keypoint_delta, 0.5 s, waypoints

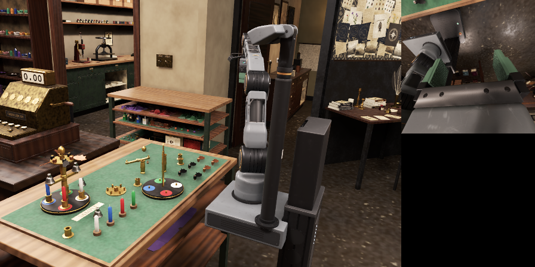R 240 251 1704, 0 100 0, 44 0 90, 94. Base. Camera 731, 1 30 95, 100 -4 0

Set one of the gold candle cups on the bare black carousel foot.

R465539518530500531455500472 B500500500
